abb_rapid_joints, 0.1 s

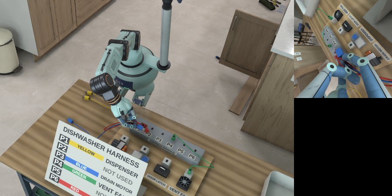R joints -21 46 26 32 94 99, 557 358 218, -16 57 -81, 20 -78 -59, 13, tips 0 28 102, 10 0 145, -5 -1 145. Torso joints 152. Base. Camera 1374 736 1333, -64 -26 -72, -46 88 9
MoveAbsJ [-20.7,45.6,25.5,32.2,94.0,99.4], vmax, fine, tool0;
g_MoveTo 12.8;
Set_thumb [0.0,28.2,102.2];
Set_index [9.7,-0.1,145.5];
Set_middle [-5.3,-0.9,144.7];
Set_torso [151.6];
Set_base [0.0,0.0,0.0];

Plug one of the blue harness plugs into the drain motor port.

g_MoveTo 12.1;
Set_thumb [0.0,28.1,102.3];
Set_index [-1.3,-0.2,141.1];
Set_middle [11.8,-4.6,134.0];
Set_base [0.0,0.2,0.0];
